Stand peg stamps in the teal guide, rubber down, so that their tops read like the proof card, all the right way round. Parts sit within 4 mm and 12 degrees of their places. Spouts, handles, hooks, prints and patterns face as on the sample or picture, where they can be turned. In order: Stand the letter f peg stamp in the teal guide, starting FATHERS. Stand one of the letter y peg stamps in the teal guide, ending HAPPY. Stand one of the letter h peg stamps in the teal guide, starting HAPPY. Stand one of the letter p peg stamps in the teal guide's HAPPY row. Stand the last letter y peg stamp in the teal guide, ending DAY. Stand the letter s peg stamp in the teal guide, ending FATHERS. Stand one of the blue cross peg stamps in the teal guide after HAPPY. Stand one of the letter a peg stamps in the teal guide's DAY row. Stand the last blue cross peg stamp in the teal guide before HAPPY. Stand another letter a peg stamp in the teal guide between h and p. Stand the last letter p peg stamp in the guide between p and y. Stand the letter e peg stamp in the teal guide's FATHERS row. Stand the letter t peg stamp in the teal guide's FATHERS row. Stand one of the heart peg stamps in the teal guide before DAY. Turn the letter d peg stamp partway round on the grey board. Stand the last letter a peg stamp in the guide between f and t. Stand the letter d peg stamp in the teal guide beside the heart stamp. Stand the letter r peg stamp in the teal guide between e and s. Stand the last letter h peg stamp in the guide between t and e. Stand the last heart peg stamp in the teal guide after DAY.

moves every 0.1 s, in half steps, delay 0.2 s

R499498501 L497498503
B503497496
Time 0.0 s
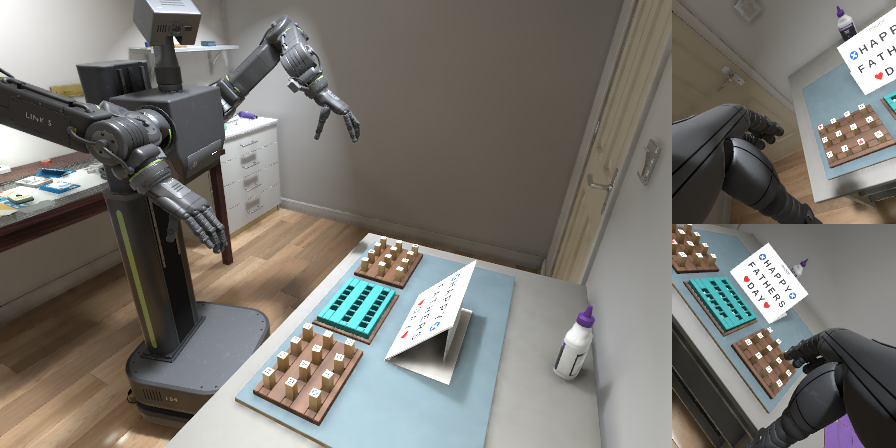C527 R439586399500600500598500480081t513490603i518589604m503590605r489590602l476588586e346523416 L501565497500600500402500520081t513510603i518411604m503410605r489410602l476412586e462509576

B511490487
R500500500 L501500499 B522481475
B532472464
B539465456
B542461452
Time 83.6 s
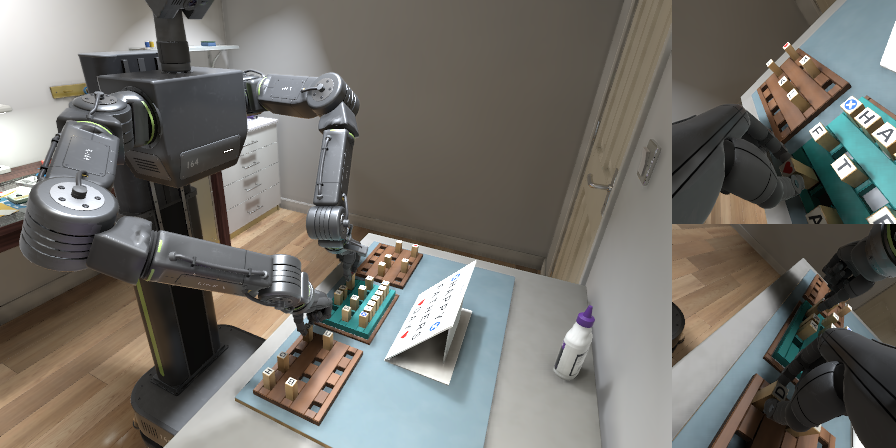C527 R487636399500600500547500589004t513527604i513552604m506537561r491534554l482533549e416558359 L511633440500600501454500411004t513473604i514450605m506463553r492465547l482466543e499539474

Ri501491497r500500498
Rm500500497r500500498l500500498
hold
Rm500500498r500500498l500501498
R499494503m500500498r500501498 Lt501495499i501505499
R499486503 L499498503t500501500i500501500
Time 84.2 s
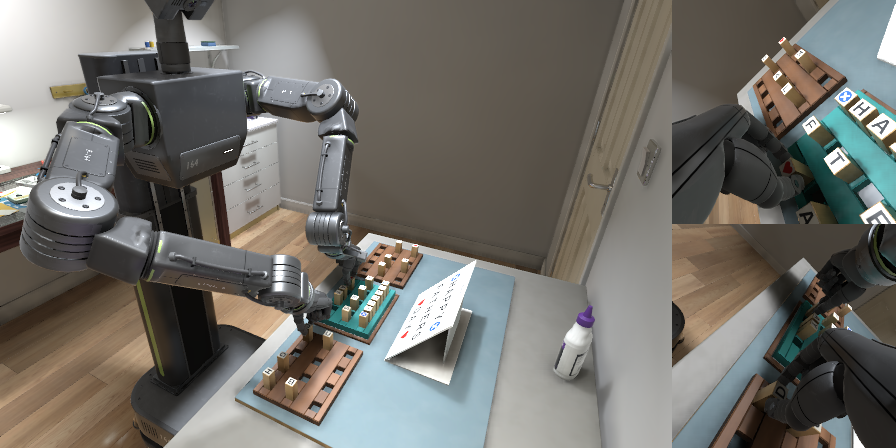C527 R487636399500600500547500589004t513528604i513551604m506537556r492534550l482533545e416558359 L510635440500600500454500411004t513473604i514450605m506463553r492465547l482466543e499541474

R499470503 Li500499500
R499452503m500501499r500501499l500501499 Lt500502500i500499500
R499440503500508500500 L499492503t500502500i500498500
R499440503500520500500e484462490 L499482503t500502500i500497500
R498452501500542500500e478456489 L502472508t500508500i499490500m500501503r500500502l500501502
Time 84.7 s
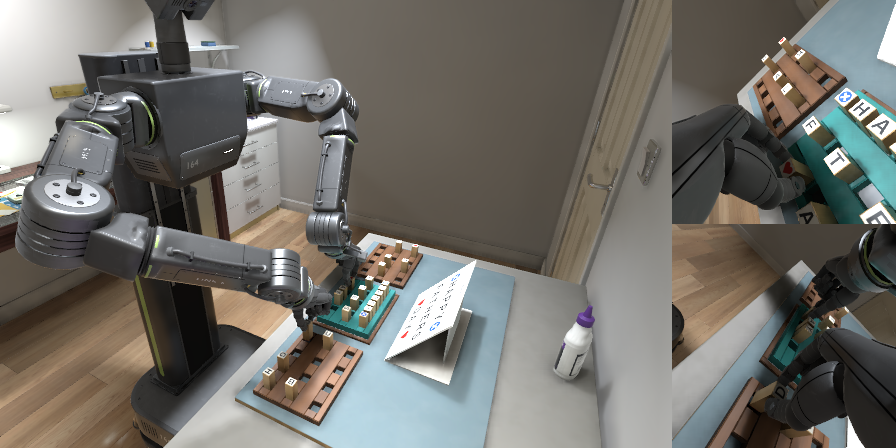C527 R487632399500600500547500588004t513528604i513551604m506537554r492535548l482535544e415556359 L511635440500600500454500411007t513475604i514449605m506463553r492465547l482466543e499541474

R498470501498566501500r500501499 L508464511t500508500i499490500m500500505r500501503l500501504
R498486501498584501500 L516462521i499492500m499500506l500501504
R498492505500590500500e478486496 L533470537t500503500m499500505r500501505
R497494508504592498500e475512495 L548480554m500500504
R499496507504598498500 L564492571m500500503l500500501
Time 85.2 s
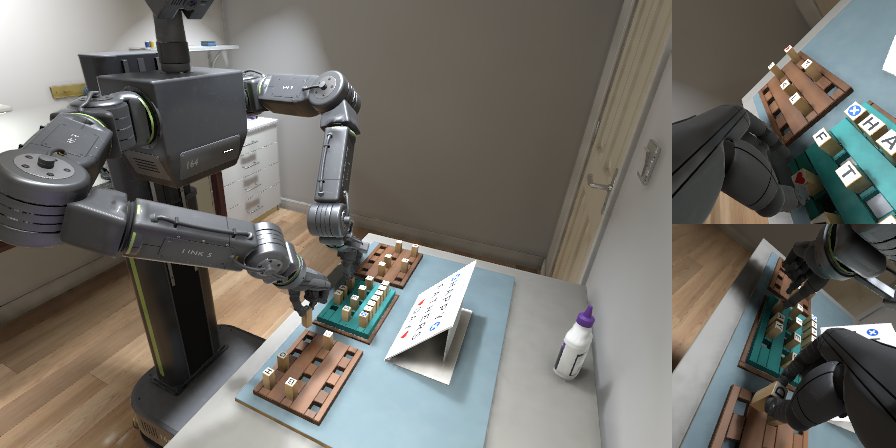C527 R487624399499600498577502563004t513528604i513551604m506538553r492536547l481535543e410546356 L512629442500600500454500411021t513484604i513437605m505463559r492466551l482467547e501535478

R502496504501608497500 L577498584r500500502l500500501
R504496500498616496500 L585506593500502500500l501500501e545502578
R504494500497616495500 L588512596l501500502
R504496500497600495500 L575514583
R503496501498574496500 L554512560l500500501
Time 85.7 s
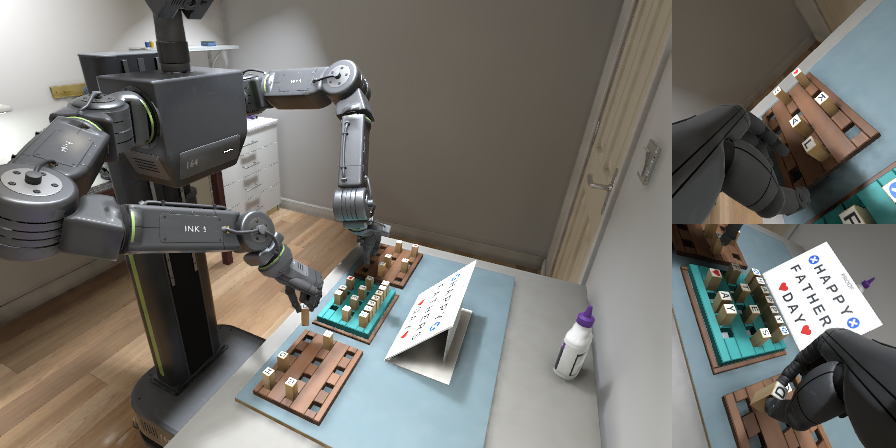C527 R487624399498600500600502495004t513528604i513551604m506538553r492536547l481535543e409556357 L527628457500600500454500411022t513485604i512436605m505463562r492467555l482467549e510533492

R501498502499544498500e531514511 L530506536
R498498501500522500500
hold
L499500503
hold
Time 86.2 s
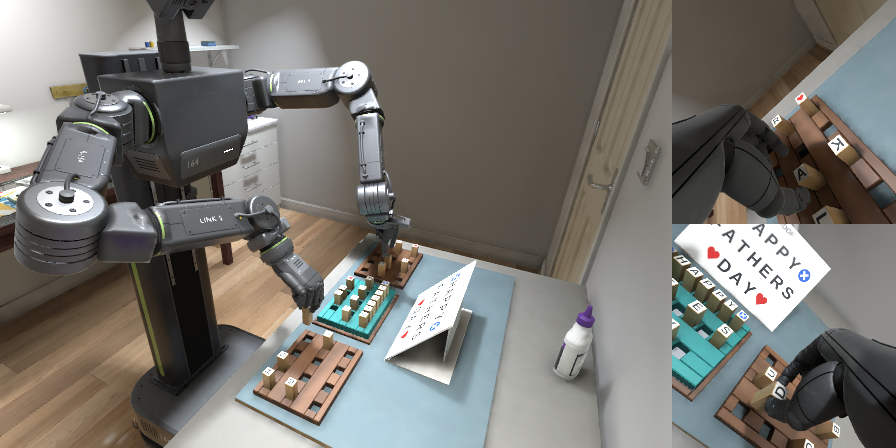C527 R487623399500600500589500454004t513528604i513551604m506538553r492536547l481535543e413559359 L536630467500600500453500411022t513485604i512436605m505463562r492467555l482467550e512534498

hold
hold
hold
L497498499
hold
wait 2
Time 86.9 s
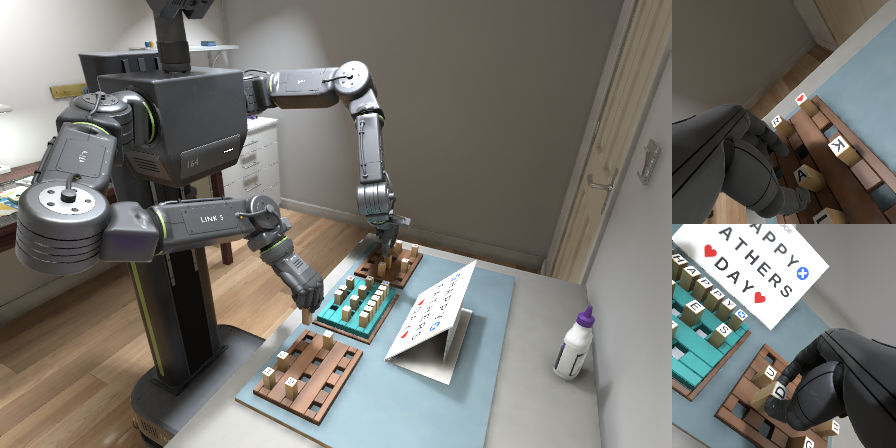C527 R487623399500600500589501454004t513528604i513551604m506538553r492536547l481535543e414559359 L536630467500600500453500411022t513485604i512436605m505463562r492467555l482467550e512534498

hold
R500506500499502498500 L499510503t500495500i500505500
R500516500 L500520504500502500500t500489500i500511500
R500532500500502500500 L500530504t500489500i501511500
R499546503500502500500 L500532504i501508500
R499550503 L499524503t500497499i500504499e504530503
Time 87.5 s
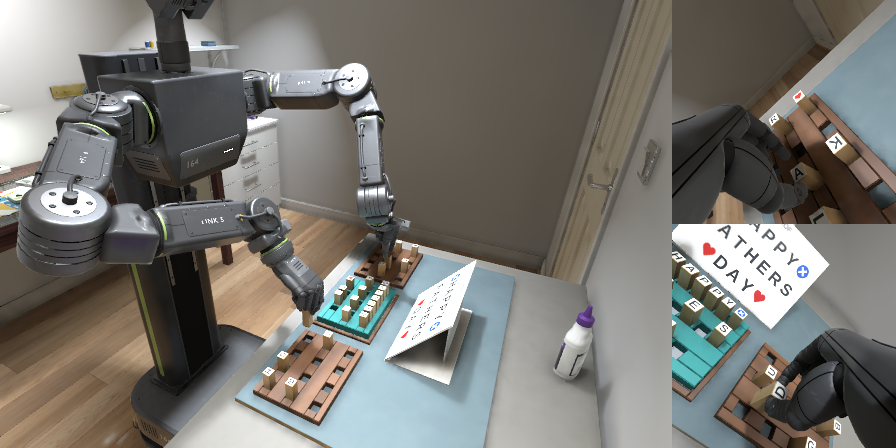C527 R488626399500600500588500453004t513528604i513551604m506538553r492536547l481535543e414561359 L536633467500600500453500412009t513476604i513445605m505463562r492467555l482467550e512536498

R499546503 Lt500501500i500501500e505524509
R498538501 Lt500499500i500502500
R496530502 L499502503t501494499i501506499m500500499r500499499l500500499
Lt501489497i502511496m500500497r500500497l500500498
R498508501 Ll501500498
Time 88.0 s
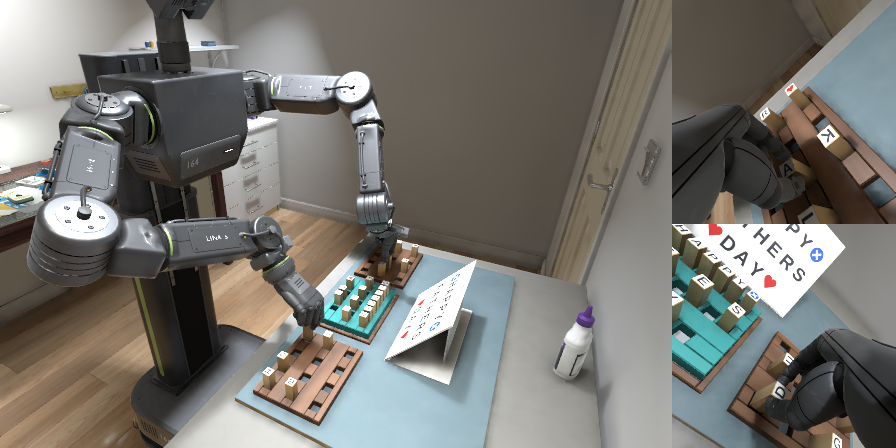C527 R488635399500600500588500452004t513528604i513551604m506538553r492536547l481535543e415566361 L536636468500600500453500412005t513474604i513449605m505463562r492466555l482467550e513540499

R498502501 Lt501489497i502511496m500500497r500500498l501500498
Li501510497m500500497r500500498l501500498
Lr500500498l500500498
Lm500500497r500500498l500500498
Rt501505499i501496499 L498494501
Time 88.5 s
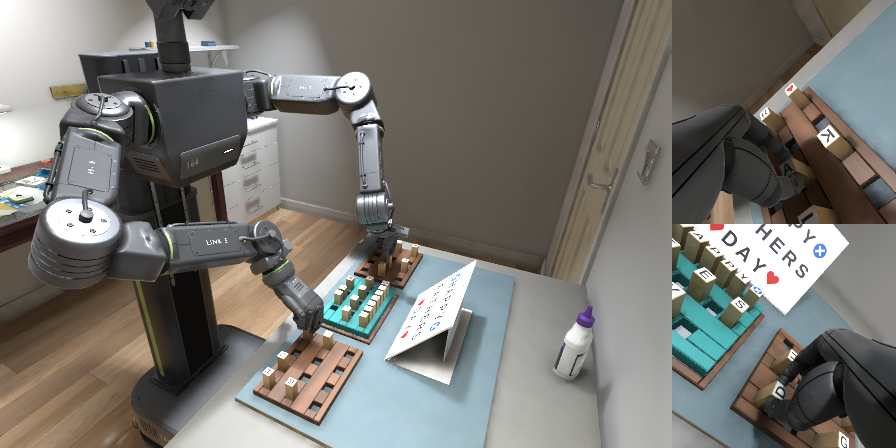C527 R487636399500600500588500452004t513528604i513551604m506538553r492536547l481535543e414566361 L537636468500600500453500412004t513473604i514450605m505463557r492467551l483467546e513540499

R498498501t500499500i500499500 L498484501m500500498r500500498l500500498
Ri500501500 L498464501m500500498
Rt500498500i500502500 L498442501
R499492503t500498500i500502500 L496428497500506500500m500499498r499499499l500499499
R499480503t500498500i500503500 L492426489500518500500e495444507
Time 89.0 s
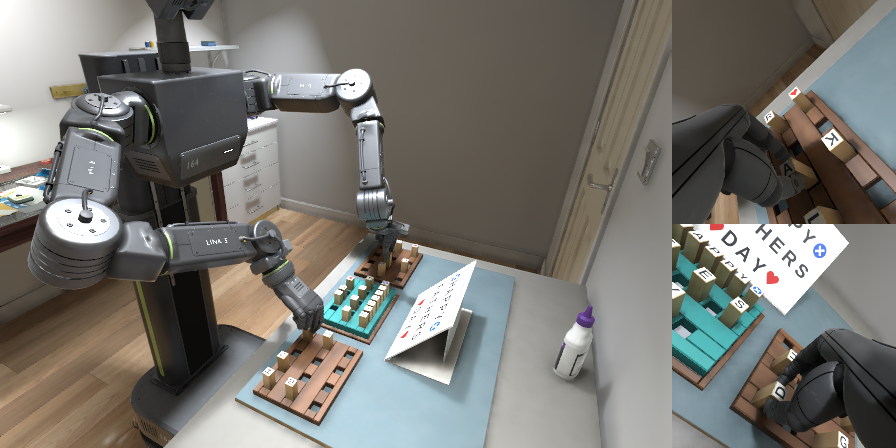C527 R487636399500600500588500452007t513526604i513552605m506538553r492536547l481535543e414566361 L536633467500600500453500412004t513473604i513450605m505463554r492467549l482467544e513538499

R499464503500494500500t500491500i500509500m500499503r500499503l501499502 L484440474500538500500e487442493
R498452501500486500500t500491500m500500505l500499502 L475464457500560500500e484452481
R498452501500462500500i499507500m500500505r500498504l500498504e480458483 L466484443500580500500r500499499l500499499e487470480
R498466501500432500500t500496500m499500505r500499504l500500503e469452480 L462494436500592500500e497492495
R498482501500404500500m499499504e465446480 L462496432500596500500e504504507
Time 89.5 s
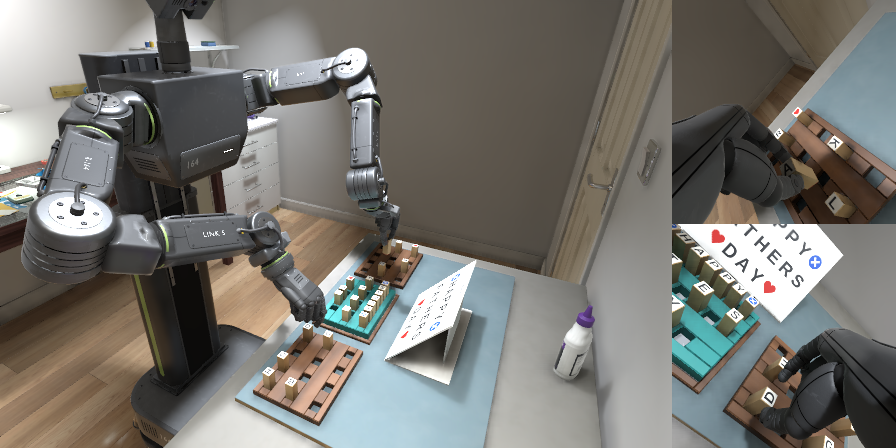C527 R487630399500600500590500457019t513518604i513561605m506537557r492535550l482534545e414563360 L534621462500600500433500426004t513473604i513450605m505462553r491466548l482466543e512527500

R497492504500386500500m500499503r500501503l500500501e478440484 L461498430500598500500e508514511
R499496503502384499500r500500502l500500501 L464500435500590500500e509520513
R501496502502398499500m500500501l500500501 L469500444498580501500e506510512
R504498498501412497500r500499501l501499502e537436506 L473502453498568501500e507514514
R505500497501420497500e528480506 L475502457498564501500e513526525
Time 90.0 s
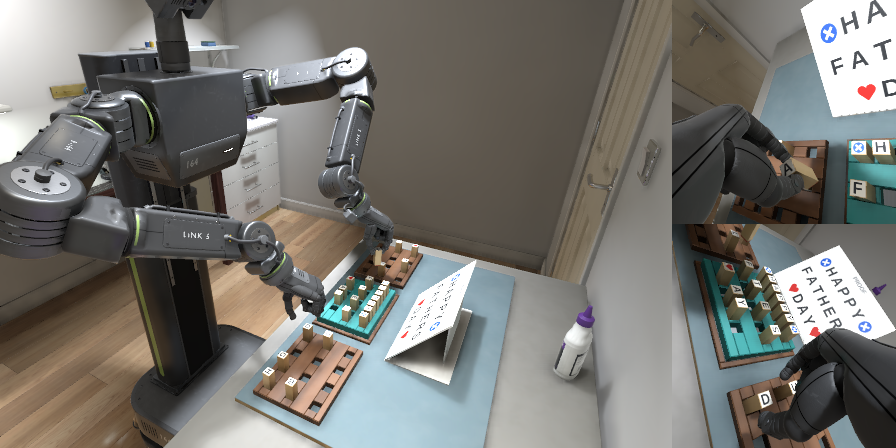C527 R487628400498600500596502526023t512515604i512564605m505536562r492534554l481534548e409552356 L526621448500600501401500484004t513473604i513450605m505462553r492465547l482465543e512527500

R505506497501416497500 L474504455498566501500e518542534
R501510502501410497500 L473506453498570501500e518552534
R499510507504420498500 L477506460497558499500e513544525
R499506507504442498500e516542510 L483506473497542499500
R499504507504466498500 L491502487497524499500
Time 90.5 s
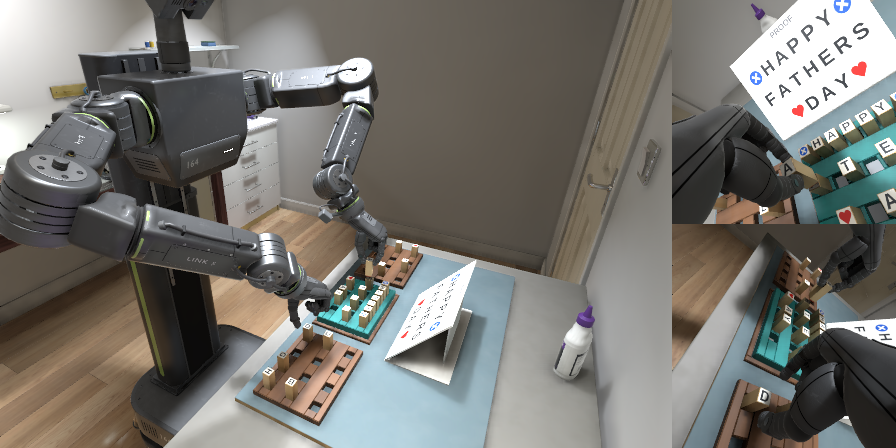C527 R487630399499600499559501581023t512515604i512564605m505536562r492533555l482533550e414551358 L520622437500600501407499537004t513473604i513450605m505462553r492465547l482465543e515534506

hold
hold
hold
hold
R498510501t500502500i500499500 L501508502500496500500
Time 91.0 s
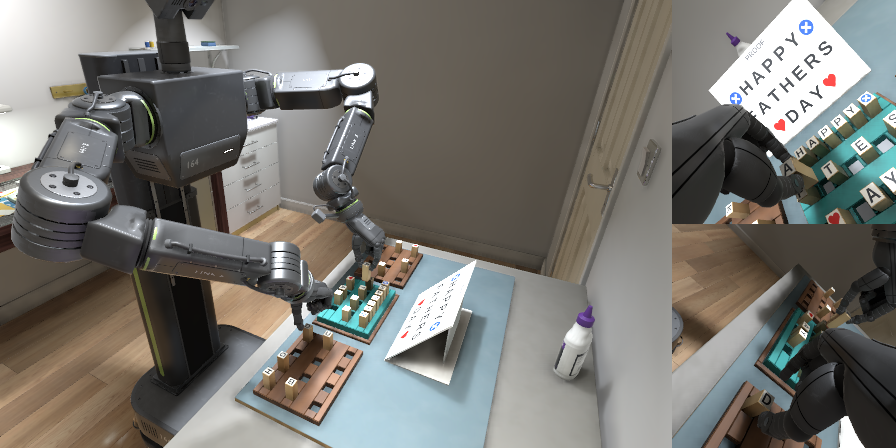C527 R488630399500600500546500589023t512515604i512564605m505536562r492533555l482533550e415554359 L519622435500600500412500547004t513473604i513450605m505462553r492465547l482465543e515536507

R498520501t500508500i500493500 L501518502
R498528501t500512500i500489500 L500534500500496500500e502538495
R499530503t500511500i501490500 L501546502e504554498
R499524503t500501500i500498500 L499550503e501554497
R499514503t501504499i501495499m500500499r500500499l500500499 L499546503e499548498
Rt500503500i500497500m500500501r500500501l500500501 L499538503e498536496
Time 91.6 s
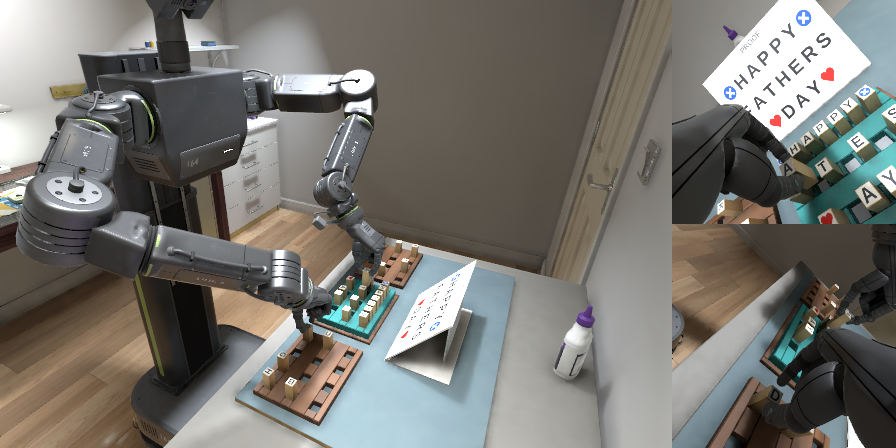C527 R487635399500600501546500589006t513526604i513554605m505536562r492533555l482533550e416557359 L520628435500600500410500545004t513473604i513450605m505462553r492465547l482465543e515543506

Rr500500501l500500501 L499530503e498524496
Rt500500499i500501500
Rt501504498i501496498m500500498r500501498l500500499
Rt501509497i502491497r500500497l500500498 L499502503
Ri501491497m500500497l501500498
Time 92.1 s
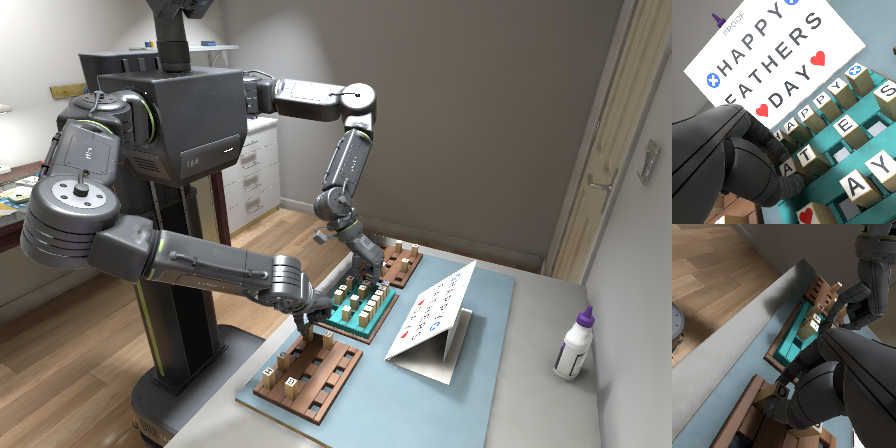C527 R487636399500600500546500589005t513527604i513553605m505536563r492533556l482533550e416557360 L520635435500600500411500545004t513473604i513450605m505462553r492465547l482465543e515548506

Rm500500497r500500498l501500498
Rt501509497i501491497r500500498l501500498
R499492503m500500497r500500498l500500498 Lt501495498i501505498r500499500
R499482503r500500498l500500498 L498500501t500501500i500501500r500500499
R500464500 L498498501i500499500r500501500
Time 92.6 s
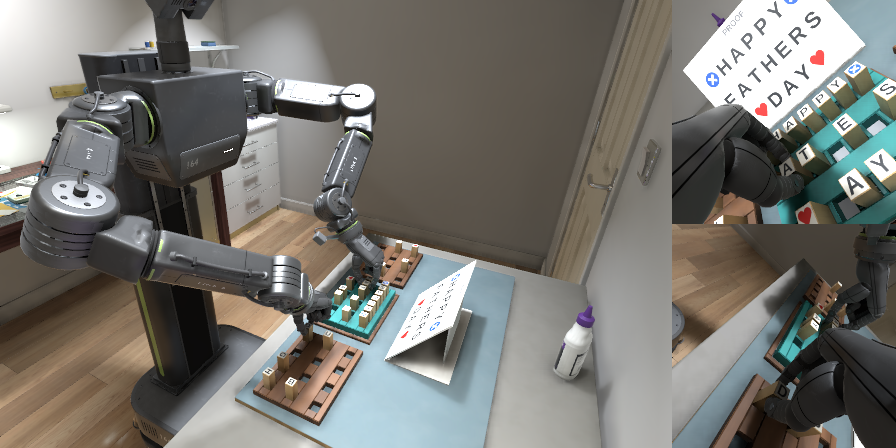C527 R487636399500600500546500589003t513528604i513551604m505537559r492534552l483533547e416557360 L520635435500600500411500545004t513473604i513450605m505462553r492465547l482465543e515548506

R501440502m500500497r500500498l500500498 Lt500501500i500498500r500501500
R502428508500506500500 L499492503t500502500i500498500
R507426517500518500500e494452492 L499482503t500503500i500497500
R514442531498538501500m500501498r499501498l500501499e505452497 L502470508500494500500t500508500i499491500m500502503r500500503l500501501
R525462548498558501500e524442503 L507460517500488500500t500509500i499490500m500500505l500501504
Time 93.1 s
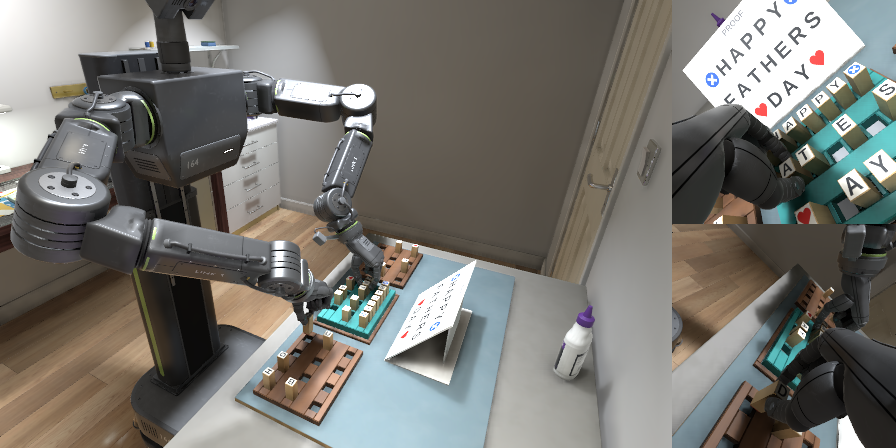C527 R488627400500600500548500588003t513528603i514551604m505537554r492533549l482533544e414551358 L520635435500600500410500545008t513476604i513447605m505462553r492466547l482465543e515547506

R531482560500572500500e540448511 L518460534500472500500m500500506r500501505l500501503
R532492567502578499500e541484515 L530470561500450500500i500496500m500500505l501501505e505486518
R534494570502578499500e537522515 L542482584500428500500m500501504r500501503e510494536
R538496573502584499500 L554492609500408500500m500500503l500500503e506490533
R543496574501592497500 L564498627500392500500m500500502r500500502e503472523
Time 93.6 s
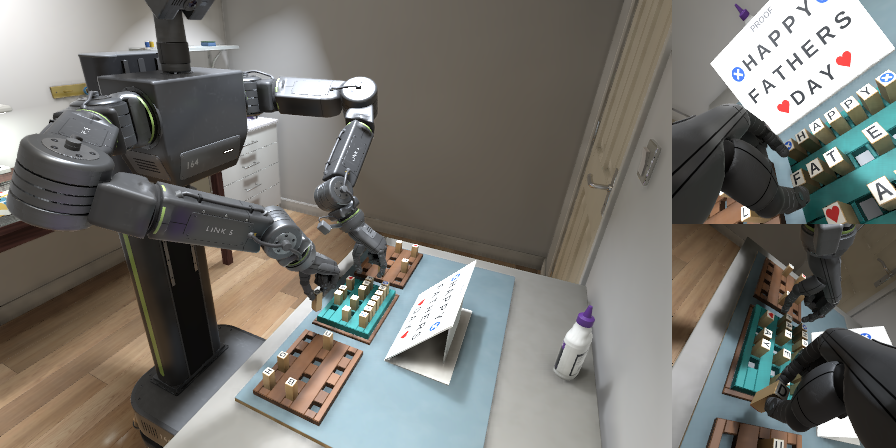C527 R493621410499600499581502559004t513528603i514551604m505538553r491534548l482534544e420545360 L523628441500600500404500526022t512485604i513437605m505463560r492467553l482467548e516543511

R547496577502600495500 L570500639502380499500l500500501e500458513
R548498579501602493500 L573502645502376499500e499462512
R547502577500600496500e604558583 L572506643502378499500r500499501e502480521
R543506574498594496500e606546596 L569512638502382499500e502498526
R531506560499576498500e590520586 L555514611502406499500e502502517
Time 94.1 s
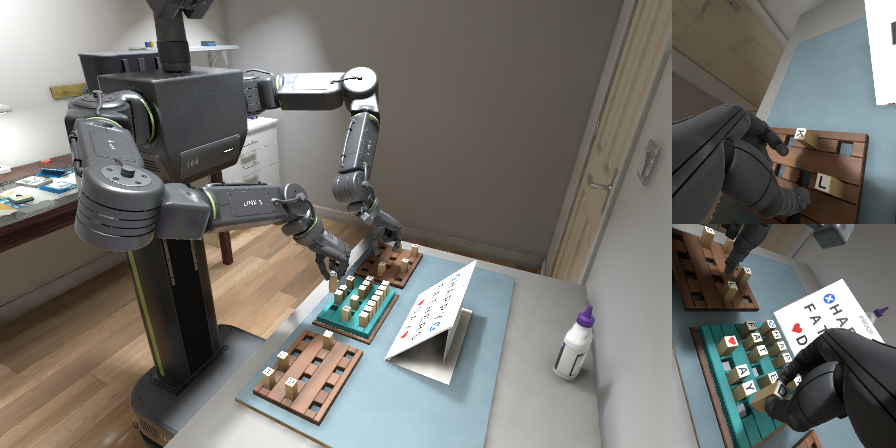C527 R502621425499600500600501496004t513528603i514551604m505538553r491534548l482534544e436558370 L537628468499600499414499449023t512485604i513436605m505463562r492467555l482467550e517537516

R519506542499552498500e568494566 L536510578502434499500e501504506
R509504522499530498500e542486541 L519504542502464499500
Re522486520
hold
hold
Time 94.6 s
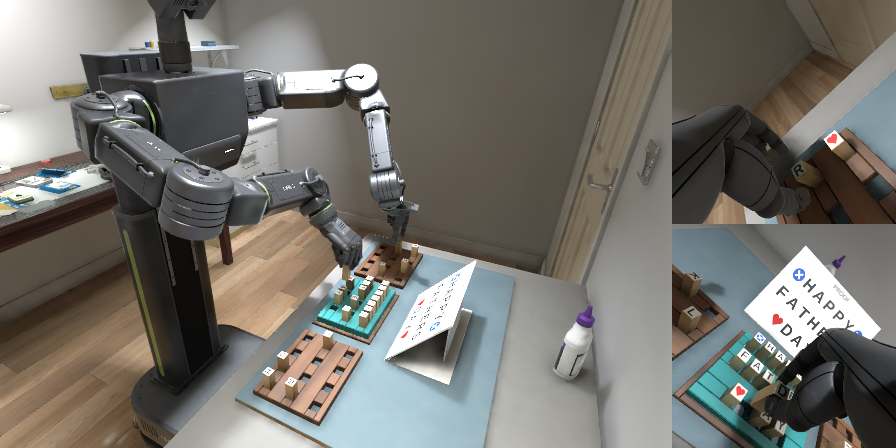C527 R508622435500600500590500456004t513528603i514551604m505538553r491534548l482534544e449559382 L546630486500600499451499413023t512485604i513436605m505463562r492466555l482467550e517537519

hold
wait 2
R496498497
hold
R496498497
hold
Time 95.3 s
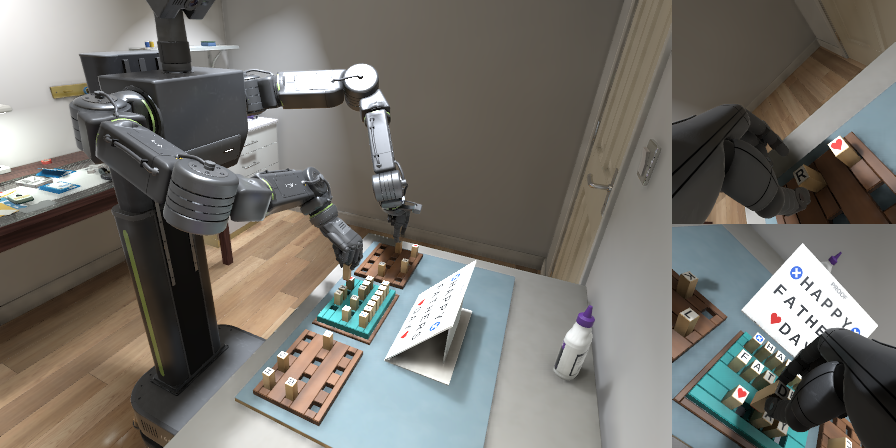C527 R508622435500600500589500454004t513528603i514551604m505538553r491534548l482534544e450558383 L547630487500600500453500412023t512485604i513436605m505463562r492466555l482467550e517537519

hold
R499508498 L498508501500498500500t500499500i500502500
R499518498e505498506 L498520501t500493500i500507500
R499534498500502500500e510494511 L498528501t500488500i500512500
R499544498e515492517 L498530501t500489500i500512500
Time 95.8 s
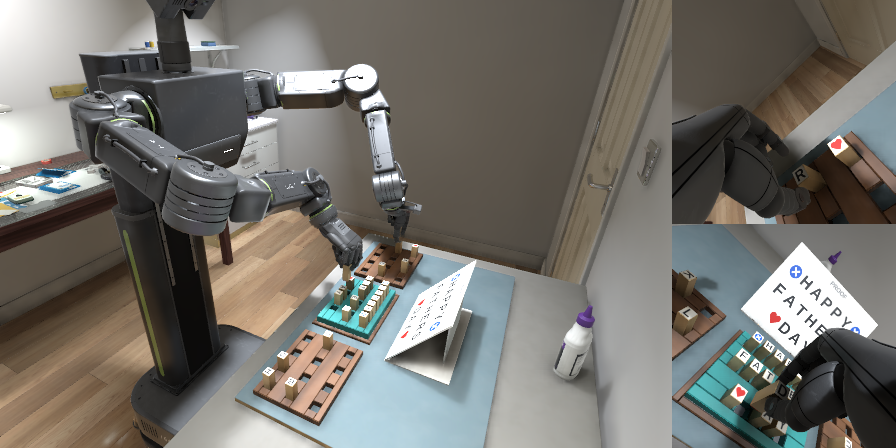C527 R508623435500600500589500454004t513528603i514551604m505538553r491534548l482534544e450558382 L547631487500600500453500411022t512485604i513437605m505463562r492466555l482467550e517537519

R499548498e516492519 L498522501t500492500i500506500
R498546501e517492520 Lt500498500i500504500
R498538501e517490520 L498504501i500504499
R496530502e513494516 Lt501496498i502508497m500500499r500500499l500500499
R496518502 Lt501490497i502511496m500500497r500500497l501500498
